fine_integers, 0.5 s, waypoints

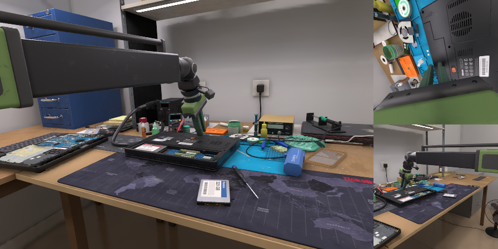R 719 -739 54, 27 -30 -92, -61 68 -40, 16. Camera -52 -419 272, 92 -31 -22, -33 -94 -5
71910,-73871,5425,-10465,27463,-5766,1568

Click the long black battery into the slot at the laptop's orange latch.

71997,-73967,9981,-10436,27396,-5899,1637
